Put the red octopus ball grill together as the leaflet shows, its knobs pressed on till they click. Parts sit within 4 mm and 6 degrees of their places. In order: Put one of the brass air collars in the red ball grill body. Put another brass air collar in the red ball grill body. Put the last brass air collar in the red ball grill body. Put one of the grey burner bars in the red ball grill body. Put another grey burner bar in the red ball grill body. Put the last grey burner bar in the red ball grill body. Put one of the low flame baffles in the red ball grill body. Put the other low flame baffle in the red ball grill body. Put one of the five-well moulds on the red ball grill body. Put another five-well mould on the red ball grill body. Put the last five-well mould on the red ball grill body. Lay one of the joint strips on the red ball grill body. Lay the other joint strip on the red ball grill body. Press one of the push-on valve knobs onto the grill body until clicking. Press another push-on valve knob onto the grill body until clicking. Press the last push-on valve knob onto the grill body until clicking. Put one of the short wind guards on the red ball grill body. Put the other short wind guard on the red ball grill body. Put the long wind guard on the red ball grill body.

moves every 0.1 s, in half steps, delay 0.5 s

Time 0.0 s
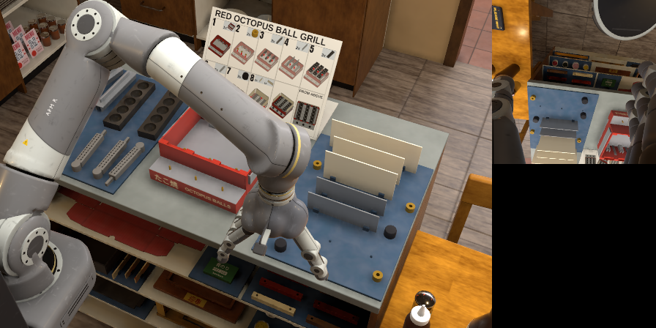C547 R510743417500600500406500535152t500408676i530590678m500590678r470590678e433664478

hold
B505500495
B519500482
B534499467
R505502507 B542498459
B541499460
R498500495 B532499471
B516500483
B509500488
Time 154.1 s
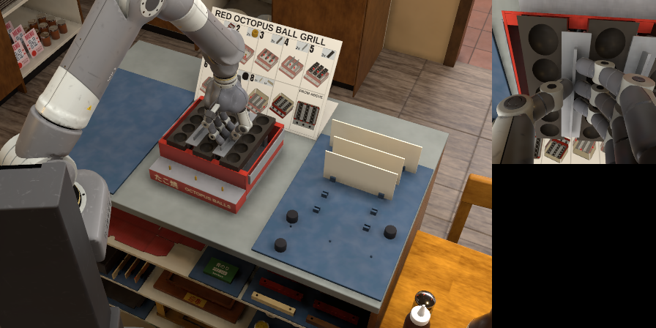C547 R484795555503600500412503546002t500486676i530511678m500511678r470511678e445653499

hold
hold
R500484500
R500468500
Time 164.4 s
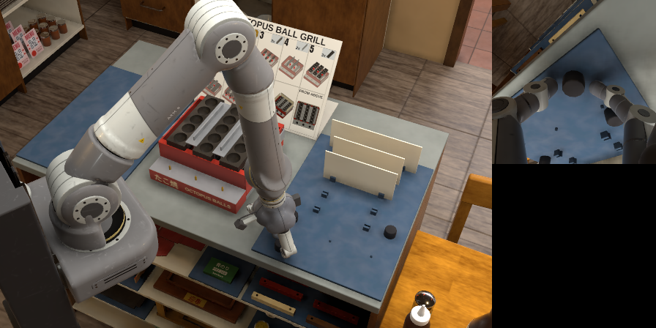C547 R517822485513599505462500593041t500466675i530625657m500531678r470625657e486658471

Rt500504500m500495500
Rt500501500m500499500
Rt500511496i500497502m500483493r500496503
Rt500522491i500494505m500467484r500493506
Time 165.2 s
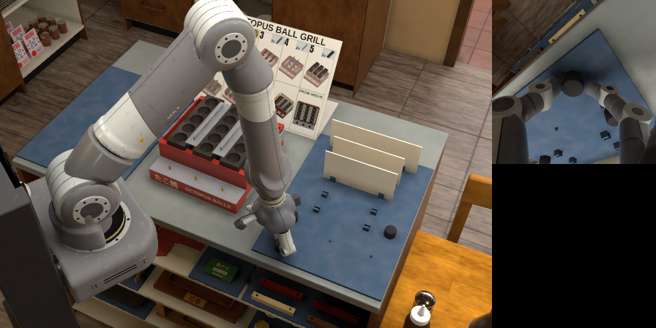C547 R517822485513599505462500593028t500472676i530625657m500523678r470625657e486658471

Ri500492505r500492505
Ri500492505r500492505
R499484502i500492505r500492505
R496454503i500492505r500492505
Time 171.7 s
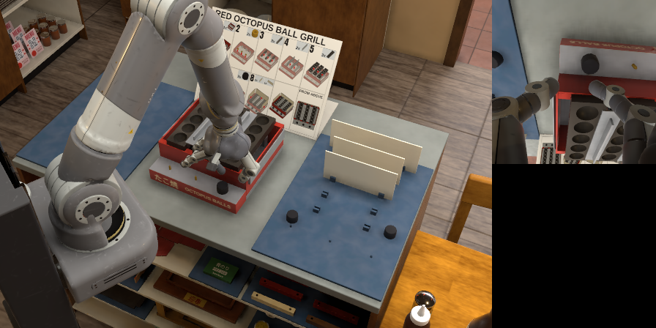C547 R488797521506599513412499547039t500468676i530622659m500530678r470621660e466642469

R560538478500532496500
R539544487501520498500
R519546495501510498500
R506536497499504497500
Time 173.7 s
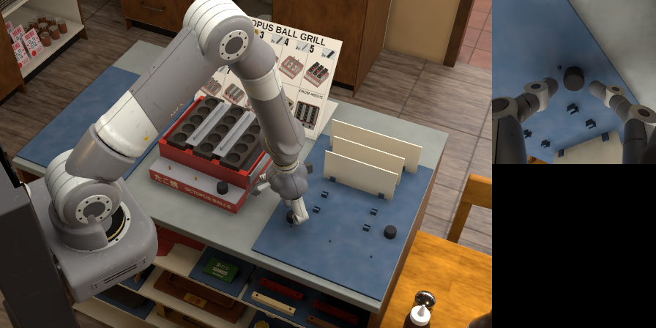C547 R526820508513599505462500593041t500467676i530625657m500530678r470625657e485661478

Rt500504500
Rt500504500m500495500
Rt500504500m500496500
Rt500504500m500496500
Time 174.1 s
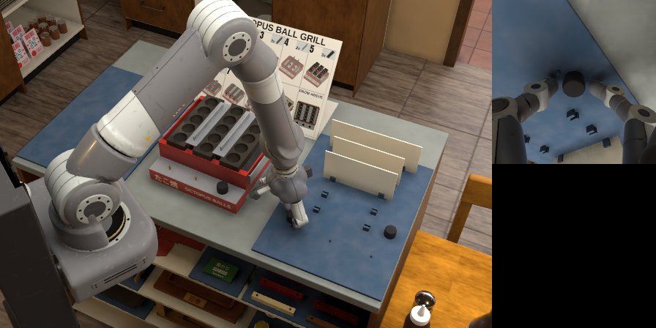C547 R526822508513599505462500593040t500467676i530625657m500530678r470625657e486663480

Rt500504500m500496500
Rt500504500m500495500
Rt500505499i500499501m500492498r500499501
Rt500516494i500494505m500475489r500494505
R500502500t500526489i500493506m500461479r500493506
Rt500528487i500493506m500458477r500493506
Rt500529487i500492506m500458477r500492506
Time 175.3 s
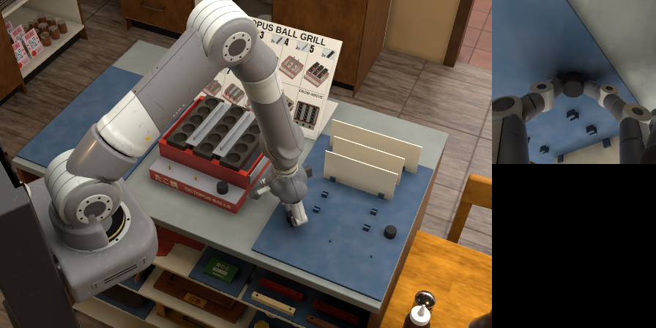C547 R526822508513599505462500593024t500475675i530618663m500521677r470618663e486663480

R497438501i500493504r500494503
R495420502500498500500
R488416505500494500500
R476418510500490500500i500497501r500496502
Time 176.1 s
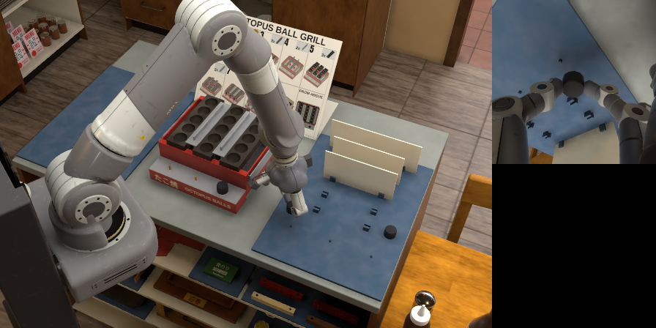C547 R525808509513599505461500592024t500475675i530600674m500521677r470601674e479651471

R388488545498456504500
R387498547499456502500
R387502547501456503500
R385504546501456503500
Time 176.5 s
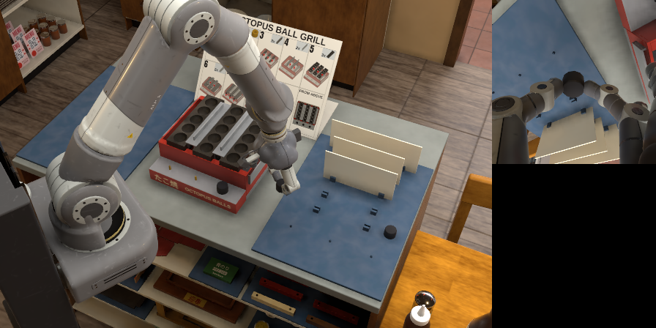C547 R516793512513599507450500587024t500475675i530598675m500521677r470597676e470643466

R388506545502458501500
R404520538502464501500
R426536530502470501500
R455550519502482501500
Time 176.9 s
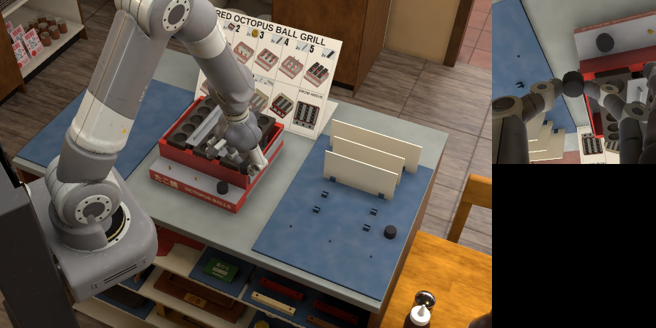C547 R488789523509599510422501563023t500475675i530595676m500521677r470595676e458638468

R479558509500492500500
R492558502
R498552499
R501530498
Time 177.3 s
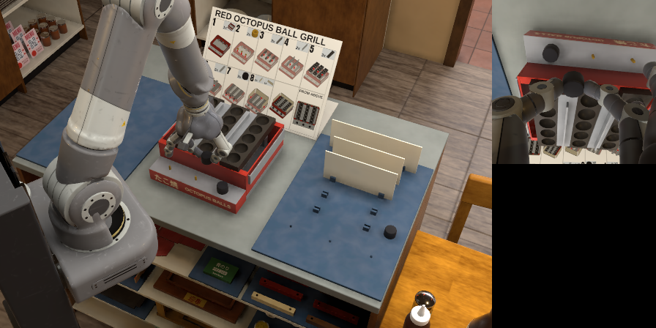C547 R465792532505599513407500537023t500475675i530595676m500521677r470595676e454639476

hold
hold
hold
R499506502
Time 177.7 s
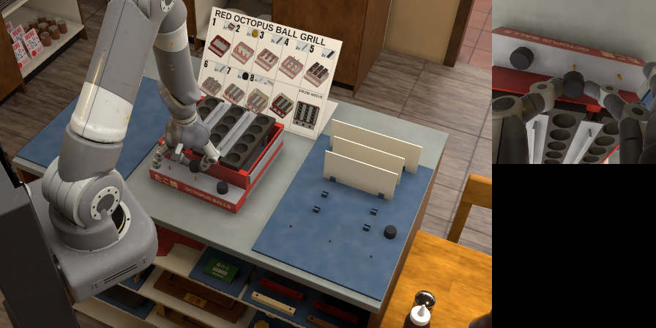C547 R461805534504599513405500531023t500475675i530595676m500521677r470595676e453646490

R499510502
R499510502
R500510500
R500512500
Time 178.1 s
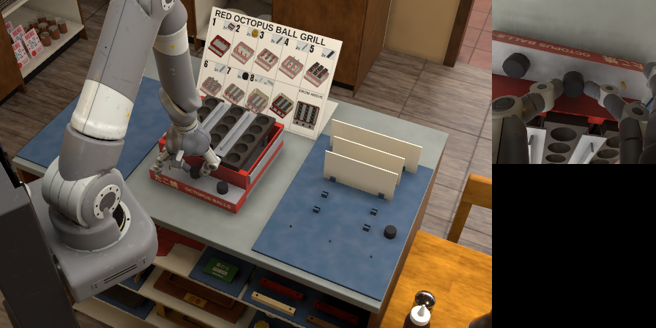C547 R461807534504599513405500531023t500475675i530595676m500521677r470595676e453646491

R500510500
R501506498
hold
hold
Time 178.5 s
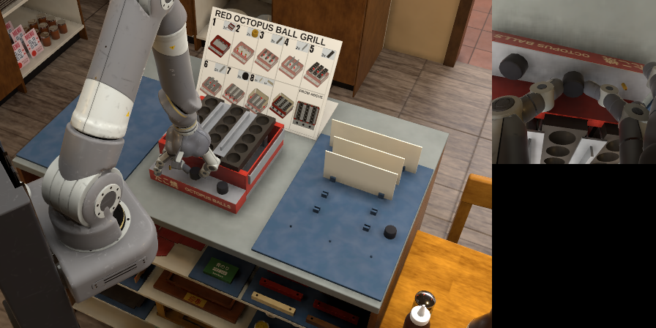C547 R461809534505599513405500531023t500475675i530595676m500521677r470595676e452648494

hold
R499506502
R500512500
R500514500
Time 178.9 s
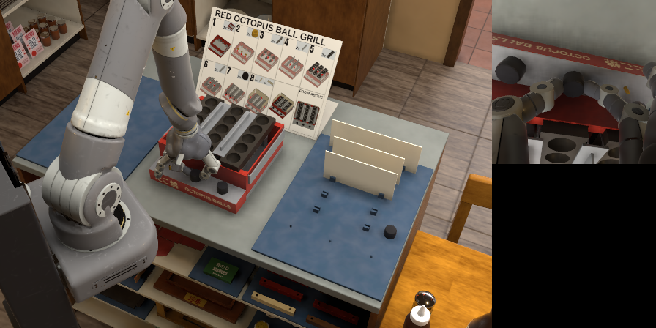C547 R461811534505599513405500531023t500475675i530595676m500521677r470595676e452649495

R500518500499500502500
R500520500
R500520500
R500514500
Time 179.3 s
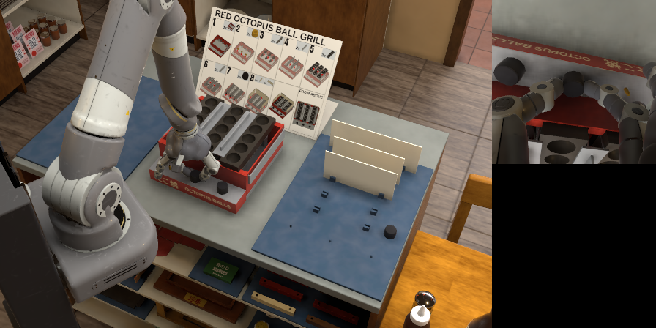C547 R461812534505599513405500531024t500475675i530595676m500522677r470595676e451649497

R500508500
R500500500
R500494500500500500500
R500492500
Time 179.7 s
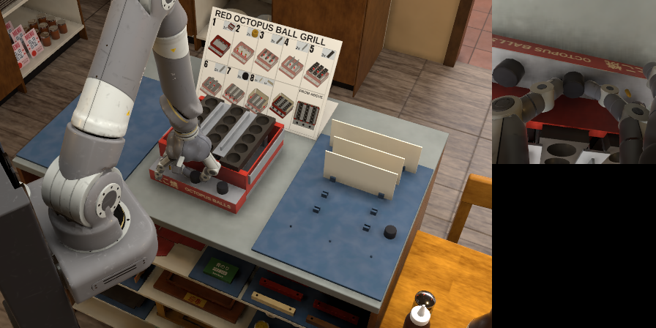C547 R461813534504599513405500531024t500475675i530595676m500522677r470595676e452650497

hold
hold
R500496500t500515495m500477491
R500498500t500499500m500499500
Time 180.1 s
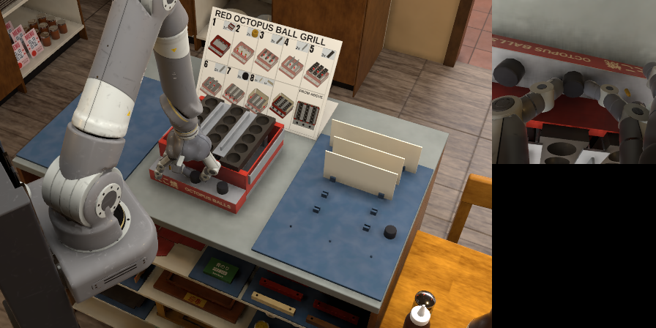C547 R461812534504599513405500531023t500475675i530595676m500521677r470595676e452650496

Rt500498500m500501500
Rt500497500m500502500
Rm500502499
Rt500498500
R500496500t500497500i500502499m500504500r500502499
R501470498t500497500i500515492m500505500r500515492
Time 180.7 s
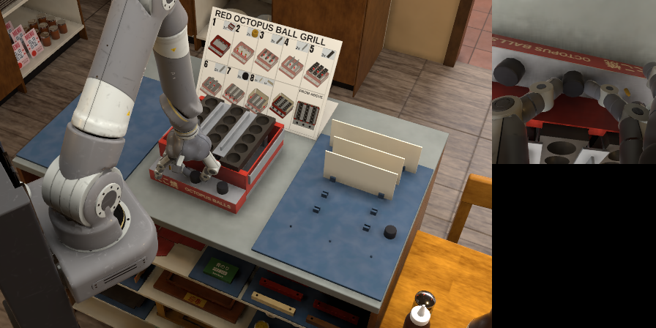C547 R461812534504599513405500531026t500473675i530595676m500523678r470595676e452649496

R506440497t500497500i500520489m500505501r500520489
R520422493i500520488r500520488e509456418
R535418487499502502500i500515489r500515489e506458414
R555432483499506502500i500510492m500501500r500509492e518470418
R580452476499508502500i500507494m500501500
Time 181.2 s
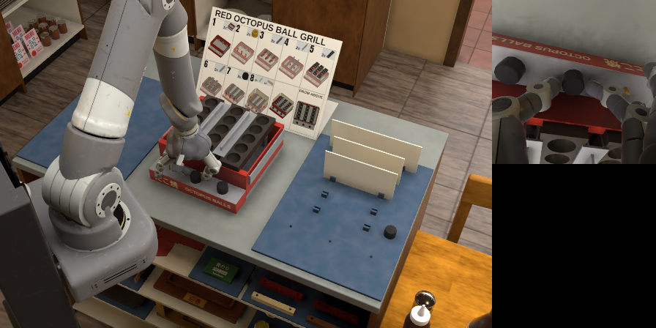C547 R461809535504599513405500531035t500469675i530599674m500527677r470599674e453647493

R599478470499508502500r500505496
R608498466500508500500r500505496
R611514465500508500500
R611520465500510500500r500504496
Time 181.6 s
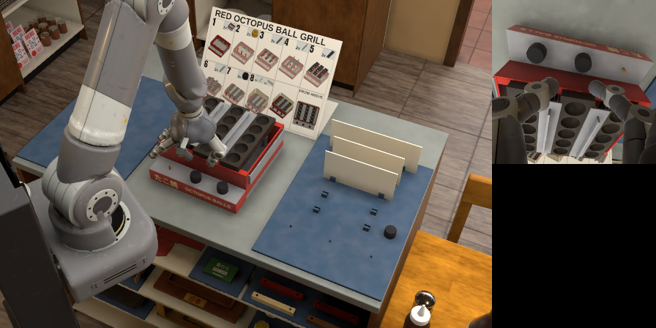C547 R466794533504599513405500532039t500468675i530619662m500530678r470619662e454640479

R611522465498510499500
R610522467499508497500
R608520466501510498500
R608520466501510498500
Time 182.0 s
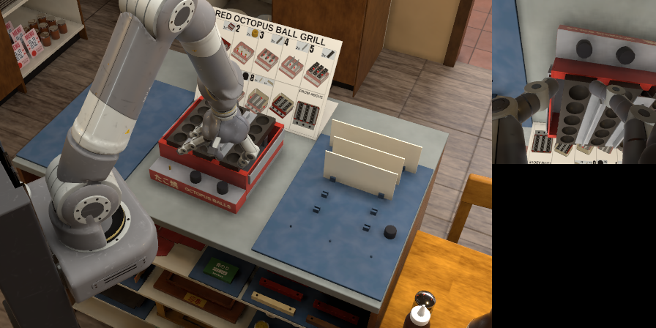C547 R492791525505599513407499538040t500467675i530624657m500531678r470622659e466641465

R610522467501508498500
R608522466500508500500
R609520464498510499500
R611520465499510497500
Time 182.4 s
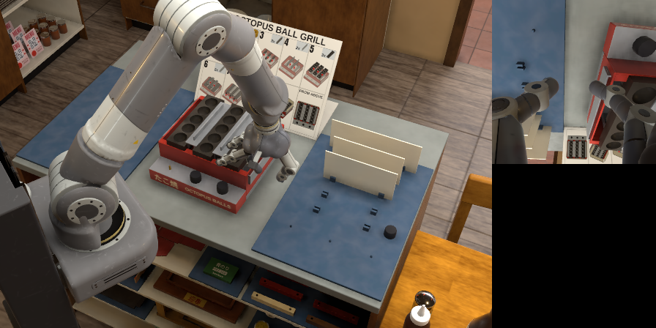C547 R516795518505599512410499545040t500467675i530624657m500531678r470624657e479648460

R608522466501508498500
R608522466501508498500
R610522467501510498500
R607522468501510498500
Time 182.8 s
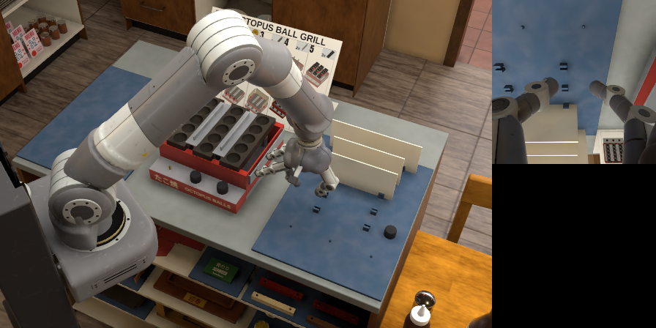C547 R541800510506599511414499550040t500467675i530624657m500531678r470624657e491658455

R599522470499508497500
R585522474499506497500
R565524481501506498500
R547524485
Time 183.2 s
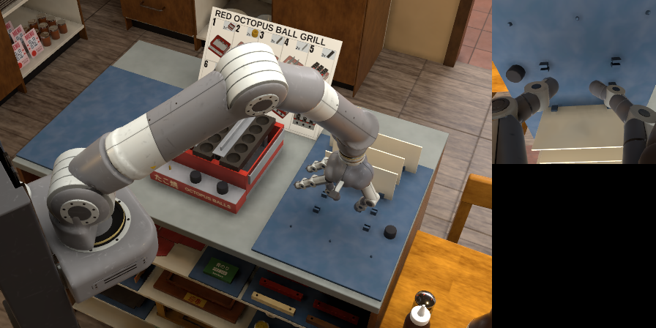C547 R563805503506599511417499555040t500467675i530624657m500531678r470624657e500667451

R525516491500502496500
hold
hold
R499498502500500500500
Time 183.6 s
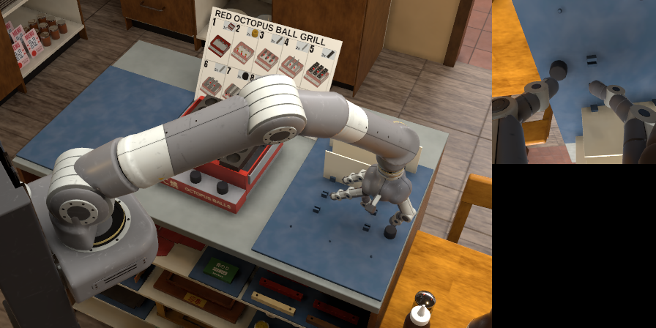C547 R585811497507599511420499561040t500467675i530624657m500531678r470624657e510685449

R500500500
hold
R500502500
R500514500
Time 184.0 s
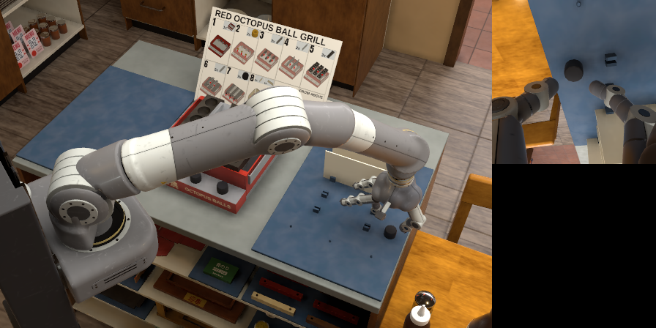C547 R588813496509599511421500561040t500467675i530624657m500531678r470624657e511688449

R500528500
R500534500
R500532500
R500526500
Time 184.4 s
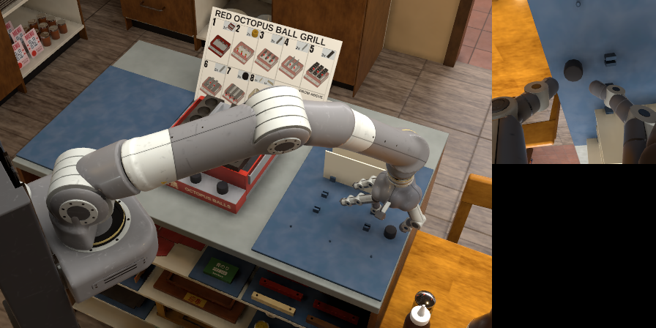C547 R588813496508599511421500561040t500467675i530624657m500531678r470624657e511688449

R500518500
R500508500
hold
hold
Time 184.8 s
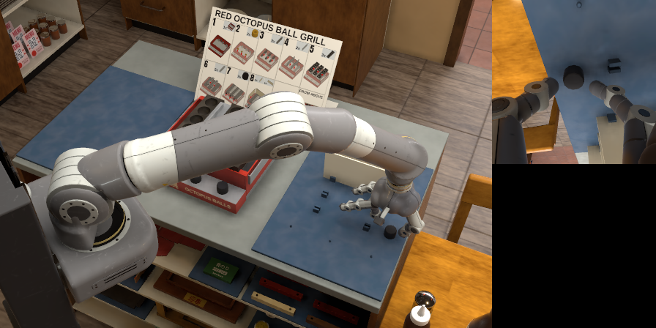C547 R588820495508599511421500561040t500467675i530624657m500531678r470624657e512693450

Rt500502500m500497500
Rt500504500m500495500
hold
Rt500504500m500495500
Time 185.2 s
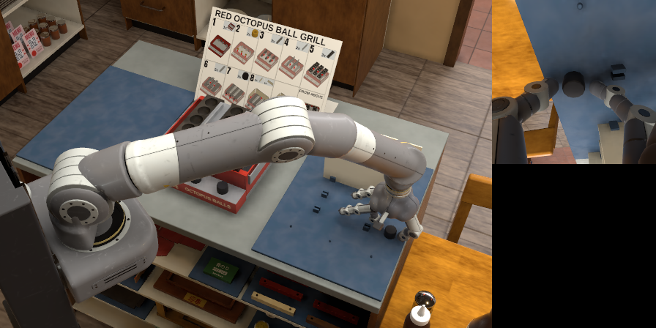C547 R588822495508599511421500561040t500467675i530624657m500531678r470624657e513694450

Rt500504500m500495500
hold
Rt500500501m500500501
Rt500508498i500499501m500485495r500497502
Rt500520493i500495504m500469486r500494505
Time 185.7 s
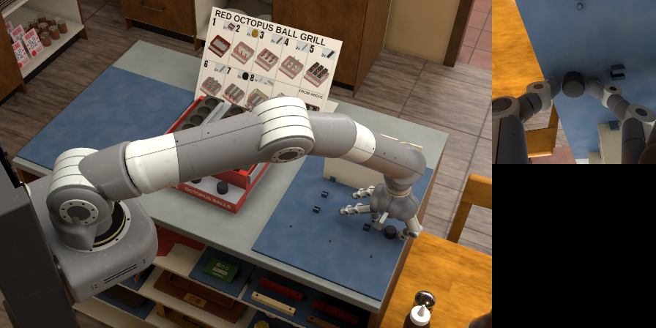C547 R588822495508599511421500561032t500471675i530624657m500526678r470624657e513694450

Rt500529487i500492507m500457476r500492506
Rm500459478r500492506
Rt500530487i500492506m500458478r500492506
Rt500529487i500492506r500492505
Ri500493505r500492505
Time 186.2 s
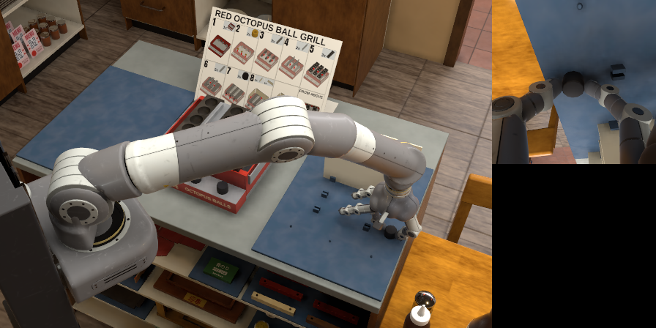C547 R588822495508599511421500561026t500473676i530624658m500522678r470623658e513694450

Ri500492505m500458477r500492505
R500496500r500493504
R497472501i500495503r500493504
R492444502i500495503r500494504
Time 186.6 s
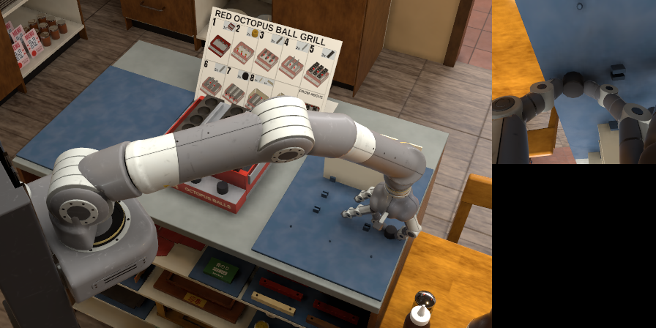C547 R588822495508599511421500561024t500475675i530614666m500521677r470613665e513694450

R477428508
R460428514i500496502r500494503
R433440522500498500500r500494503
R406454530499496502500
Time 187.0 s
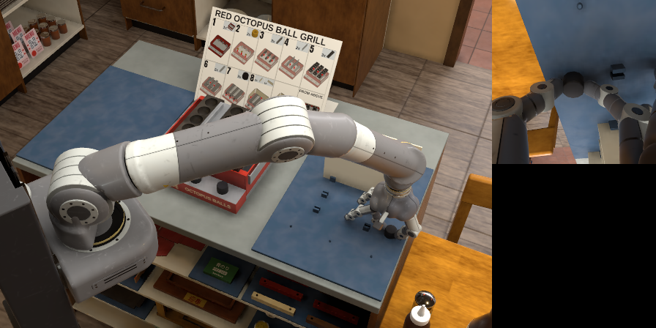C547 R588821495508599511421500561024t500475675i530606671m500522677r470604671e513694450

R391468536499496502500i500497501
R388478541499496502500
R386482540499496502500
R386480537499496502500i500497501
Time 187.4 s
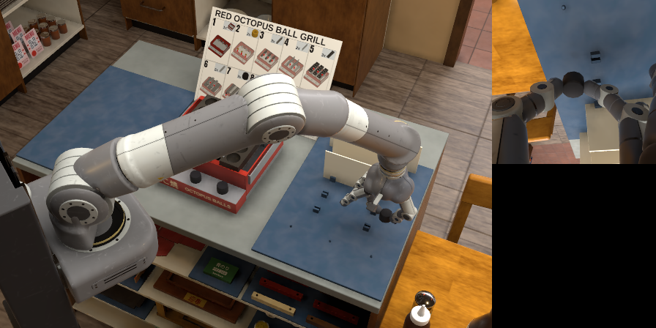C547 R581806498509599511421500561024t500475675i530601674m500522677r470598675e508681449

R386480537499496502500
R387480538501496503500
R387482538501496503500
R387482538499496502500
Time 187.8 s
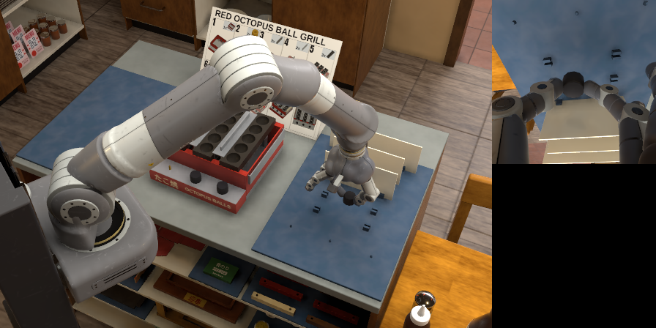C547 R554799507509599511419501558024t500475675i530598675m500522677r470595676e494661453

R387480538499496502500
R387480538499496502500
R388482537499496502500
R387482538501494503500
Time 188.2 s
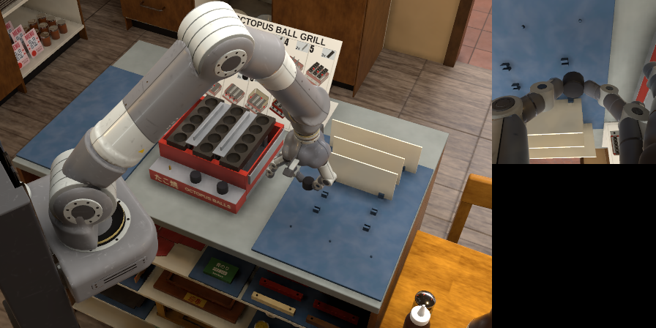C547 R528795515508599512417500556024t500475675i530595676m500522677r470594676e482650459

R387480538
R387480538500496500500
R387482538500494500500
R387482538
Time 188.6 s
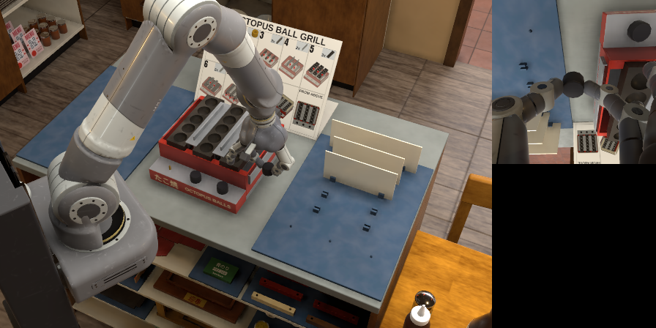C547 R503790524508599511415501553023t500475675i530595676m500522677r470594676e468642465

R388488537499496502500
R388496537499494502500
R402514533
R421532527
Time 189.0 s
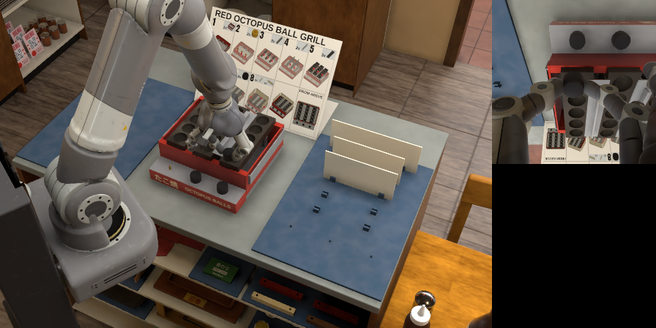C547 R477786532508599512414501550023t500475675i530595676m500522677r470594676e455637470

R443546521501498503500
R460552514502496501500
R476556507
R484558505
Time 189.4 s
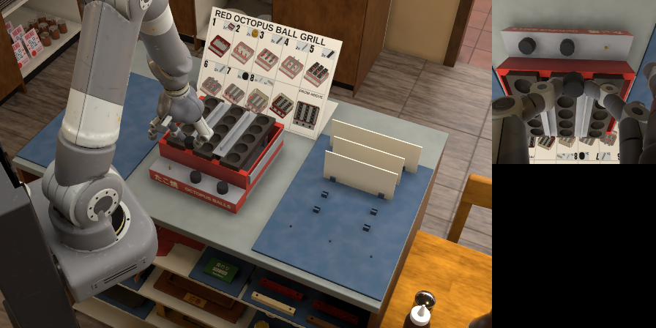C547 R456785540507599512412501548023t500475675i530595676m500522677r470594676e446635474

R492556502
R497550501
R498530499
hold
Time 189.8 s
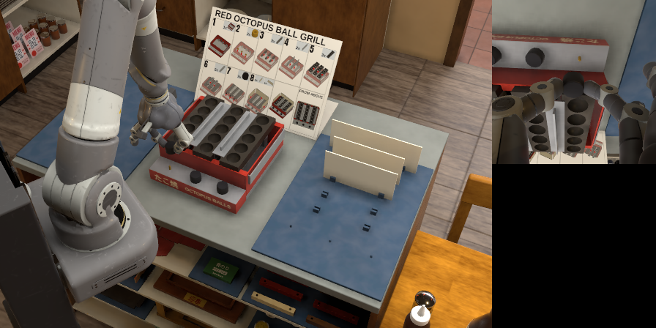C547 R444795544507599512412500547023t500475675i530595676m500522677r470594676e442640486

hold
hold
R500504500499500502500
R500510500498500504500
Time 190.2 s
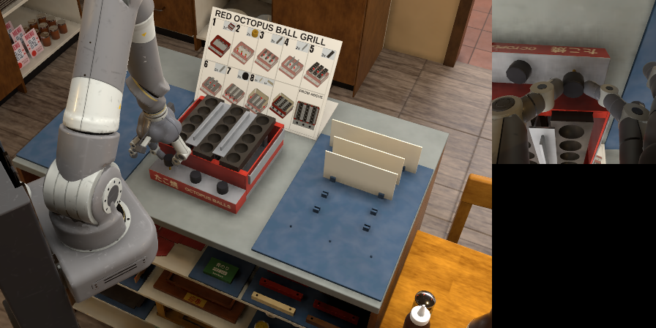C547 R442808544506599512412500547023t500475675i530595676m500522677r470594676e438647499

R502512501
R500512500
R498510499t500526489i500499501m500461480
R500510500t500524490m500463482
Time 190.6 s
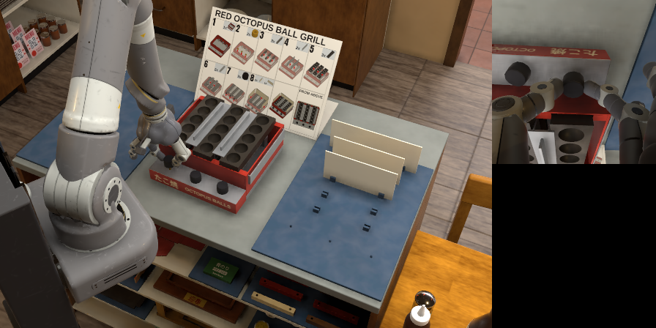C547 R442807544506599512411500546023t500475675i530595676m500522677r470594676e438647499

Ri500499500
hold
hold
R498506499
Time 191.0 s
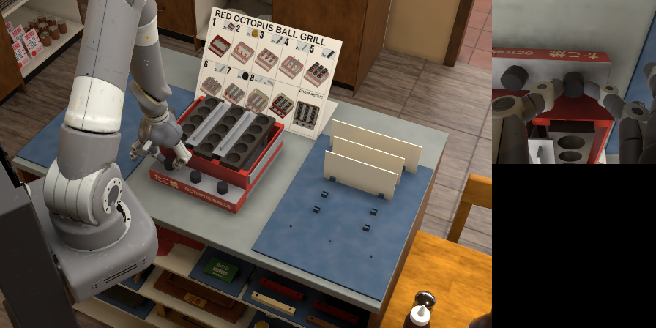C547 R442810544505599511412499547024t500475675i530595676m500522677r470594676e440649501

R500514500
R500516500
R500516500t500526489m500461481
R500520500t500528488m500457477
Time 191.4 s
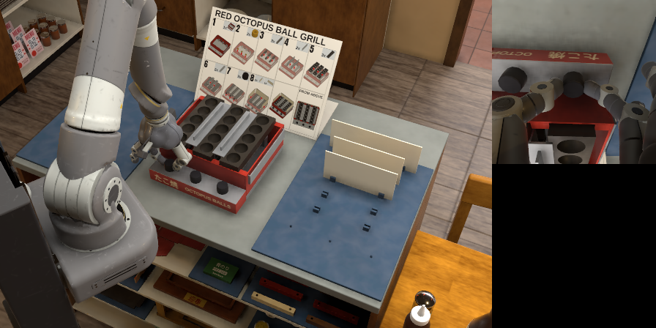C547 R442811544505599512412499547024t500475675i530594676m500522677r470594676e440650502

R500520500
R500514500
R500508500
R500500500
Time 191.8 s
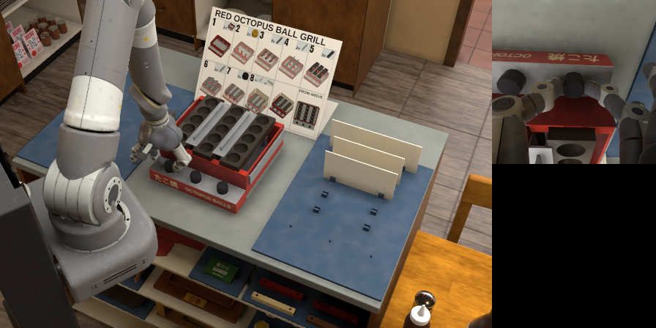C547 R442812544505599512412499547024t500475675i530594676m500522677r470594676e439651503

R500492500
hold
Rt500526489m500461480
Rt500528488m500457477
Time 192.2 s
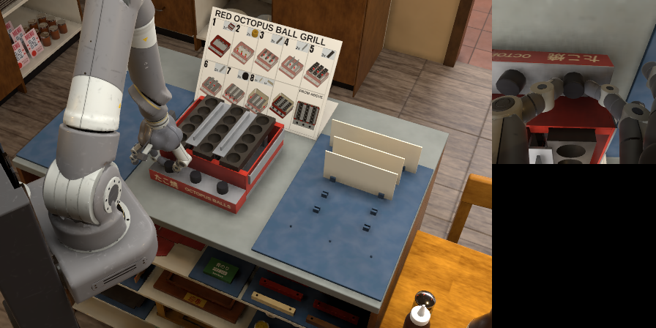C547 R442813544505599512411499547024t500475675i530594676m500522677r470594676e438651504

R500494500
Rt500522491m500467484
R500496500t500508498m500488496
R500498500t500499500m500501500
Rt500498500m500502500
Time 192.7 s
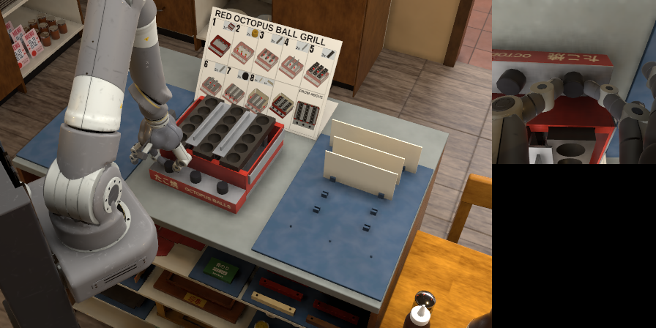C547 R442812544505599512412499547024t500475675i530594676m500522677r470594676e439650503

Rt500497500m500503500
Rt500497499
Ri500502499m500503500r500502499
R500496500t500499500i500509496m500503500r500509496
R501478498i500516491r500518490
R501458498t500499501i500517491m500502500r500519489
R501444498i500516490r500516489
R501438498i500513491r500513490
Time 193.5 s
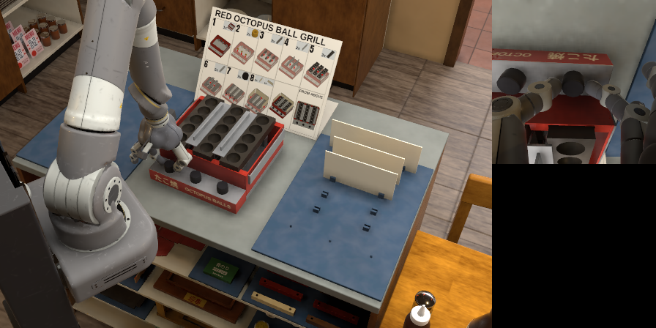C547 R442812544505599512412499547031t500471675i530594676m500525678r470594676e439650503

R500446500i500511491r500509492
R500460500r500506495
R500480500i500505496r500504497
hold
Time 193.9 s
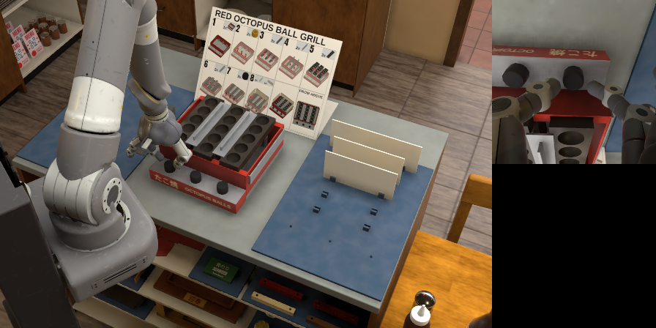C547 R442805544505599512411499546035t500470675i530611668m500528678r470612667e442645495

hold
hold
hold
Rt500497501i500498501m500503501r500498501
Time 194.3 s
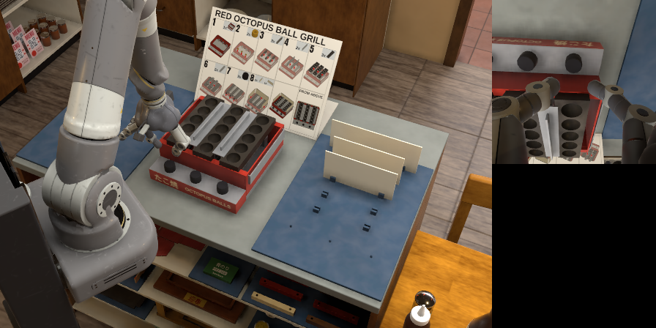C547 R442795544505599512411499546036t500469676i530622659m500529678r470622658e443641487

Rt500482506i500491508m500518505r500490508
Rt500460506i500479515m500534505r500479515
Rt500445500i500473517m500551500r500472517
Rt500452494i500474514m500545495r500475514
Rt500471493
